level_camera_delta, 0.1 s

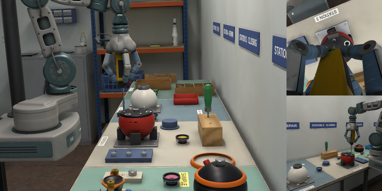R -84 224 1430, 0 100 1, 94 0 35, 38, tips 0 -29 156, 28 0 157, 0 29 156, -29 0 157. Base. Camera 467, -1 20 98, 100 4 0

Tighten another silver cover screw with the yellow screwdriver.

R507507499500500499485t500530484i458499471m501459473r543499472 B500500500
